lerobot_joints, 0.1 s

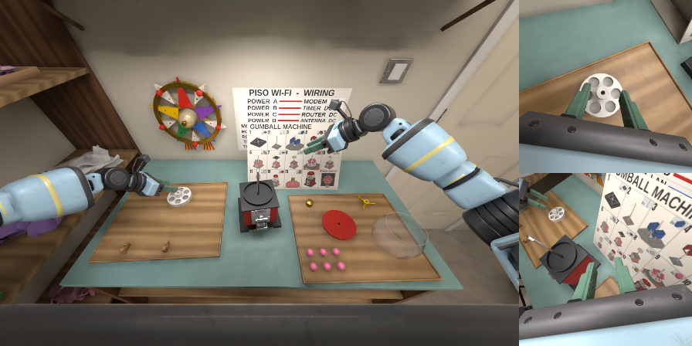R joints 80 41 -57 83 91 -63 -28, 612 -172 273, 35 63 -70, 87 -49 0, 29. L joints 90 58 -104 79 107 -26 -27, 591 364 96, 53 -37 -76, -57 -82 0, 47. Torso joints 498. Base. Head 0 44. Camera 122 0 626, 72 0 -70, 0 -100 0
{"right_j1.pos": 79.6, "right_j2.pos": 40.6, "right_j3.pos": -57.1, "right_j4.pos": 82.6, "right_j5.pos": 91.0, "right_j6.pos": -63.3, "right_j7.pos": -28.5, "right_grip.pos": 27, "left_j1.pos": 89.6, "left_j2.pos": 58.3, "left_j3.pos": -104.2, "left_j4.pos": 79.4, "left_j5.pos": 106.8, "left_j6.pos": -25.7, "left_j7.pos": -26.9, "left_grip.pos": 42, "t1.pos": 498.0, "forward.pos": 0.0, "left.pos": 0.0, "turn_left.pos": 0.0, "pan.pos": 0.0, "tilt.pos": 44.1}

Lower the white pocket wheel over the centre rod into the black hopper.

{"right_j1.pos": 79.6, "right_j2.pos": 40.6, "right_j3.pos": -57.1, "right_j4.pos": 82.6, "right_j5.pos": 91.1, "right_j6.pos": -63.3, "right_j7.pos": -28.5, "right_grip.pos": 27, "left_j1.pos": 88.9, "left_j2.pos": 57.6, "left_j3.pos": -104.0, "left_j4.pos": 78.6, "left_j5.pos": 107.0, "left_j6.pos": -25.3, "left_j7.pos": -27.3, "left_grip.pos": 42, "t1.pos": 497.9, "forward.pos": -0.2, "left.pos": 0.0, "turn_left.pos": 0.0, "pan.pos": 0.0, "tilt.pos": 44.1}
